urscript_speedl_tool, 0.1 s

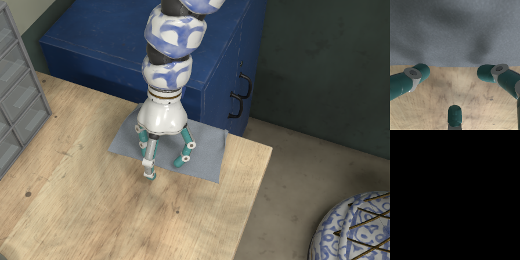R -70 727 469, -11 95 -31, 67 -16 -73, 60, tips 0 -41 147, 32 18 147, -32 18 147. Camera 760, 0 80 60, 100 0 0

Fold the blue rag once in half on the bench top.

speedl(in_tool([0.091, -0.054, 0.012, 0.34, 0.58, 0.03]), a=5)
rq_move(150)
set_thumb([0.000, 0.000, 0.000])
set_index([0.000, 0.000, 0.000])
set_middle([0.000, 0.000, 0.000])
